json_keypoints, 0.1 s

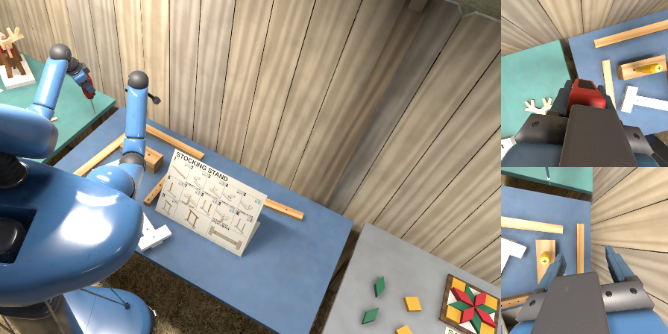R 753 -126 305, 48 19 -86, 87 -21 44, 77. L 782 82 308, 31 -23 -92, -76 -64 -9, 46. Base. Camera -557 -489 1544, 63 -9 -77, 4 -99 15
{"right": {"points": [695.4, -148.8, 407.7, 710.6, -115.8, 283.5, 794.9, -136.5, 325.9]}, "left": {"points": [744.8, 109.9, 418.7, 756.6, 60.7, 305.0, 806.8, 103.3, 311.0]}, "base": [0.0, 0.0, 0.000]}

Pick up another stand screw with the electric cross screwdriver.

{"right": {"points": [695.2, -148.7, 407.9, 710.4, -115.7, 283.8, 794.7, -136.3, 326.1]}, "left": {"points": [744.4, 110.2, 420.0, 760.1, 64.1, 306.8, 802.7, 100.4, 311.9]}, "base": [22.6, -1.9, 0.000]}
